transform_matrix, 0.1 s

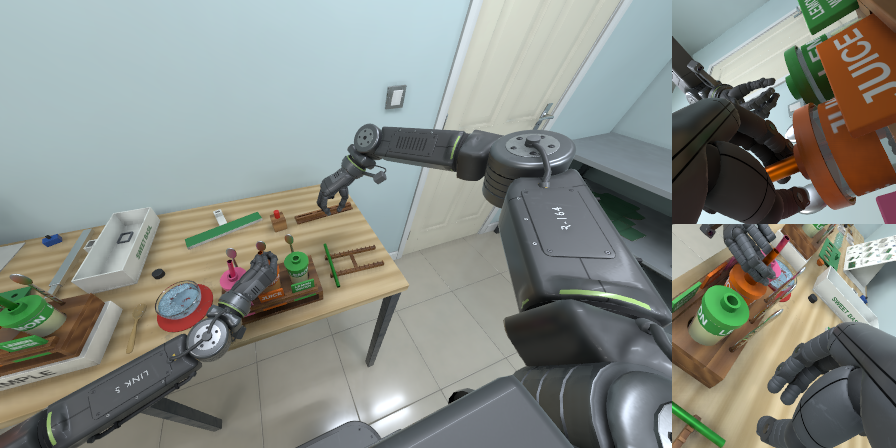R 585 -189 202, 4 1 -100, 8 100 1, 18, tips 13 24 104, 20 55 105, 5 54 105, -8 34 55, -18 33 50. L 526 24 150, 99 -9 -11, 5 96 -27, 11, tips 14 -28 104, 20 -53 105, 7 -50 104, -8 -35 50, -18 -34 45. Base. Head -20 43. Camera 132 -29 598, 68 -25 -68, -35 -94 0
right matrix: -0.996 0.075 0.036 0.585 0.076 0.997 0.005 -0.189 -0.036 0.008 -0.999 0.202; gripper: 0.018; thumb: 0.013 0.024 0.104; index: 0.020 0.055 0.105; middle: 0.005 0.054 0.105; ring: -0.008 0.034 0.055; little: -0.018 0.033 0.050
left matrix: -0.134 0.053 0.990 0.526 -0.263 0.961 -0.087 0.024 -0.956 -0.271 -0.115 0.150; gripper: 0.011; thumb: 0.014 -0.028 0.104; index: 0.020 -0.053 0.105; middle: 0.007 -0.050 0.104; ring: -0.008 -0.035 0.050; little: -0.018 -0.034 0.045
base: 0.000 0.000 0.000
head: -0.352 0.750

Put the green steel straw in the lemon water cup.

right matrix: -0.997 0.075 0.036 0.585 0.076 0.997 0.005 -0.189 -0.035 0.008 -0.999 0.202; index: 0.020 0.055 0.106; middle: 0.005 0.055 0.105
left gripper: 0.020; thumb: 0.013 -0.023 0.105; index: 0.020 -0.056 0.105; middle: 0.006 -0.056 0.105; ring: -0.008 -0.035 0.053; little: -0.018 -0.034 0.047
head: -0.349 0.750
